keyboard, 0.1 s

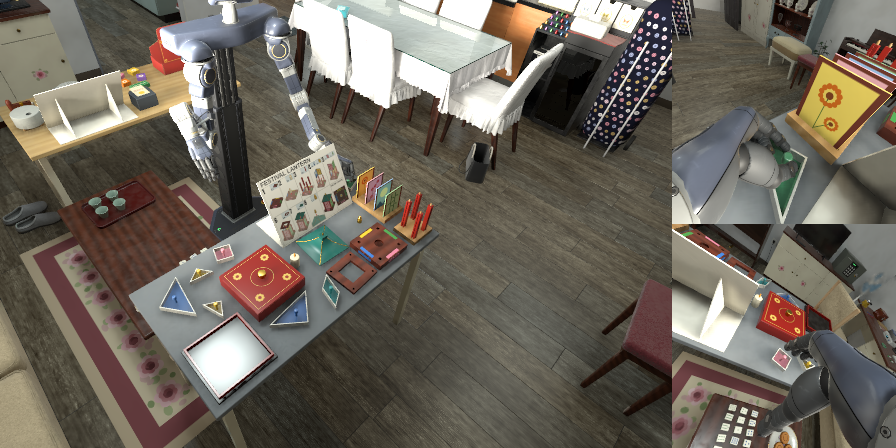R -448 1046 1265, 9 100 -2, 58 -7 -81, 96, tips 15 -12 123, 21 106 124, 4 106 125, -13 107 122, -28 104 102. L 130 1271 1502, 23 63 -74, -95 -1 -30, 7, tips 15 -31 125, 16 -62 126, 6 -44 74, -10 -40 66, -22 -39 60. Base. Camera 1315, 4 73 69, 100 -5 0

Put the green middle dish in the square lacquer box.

L> x7 thumb 0 -4 0 index 1 4 0
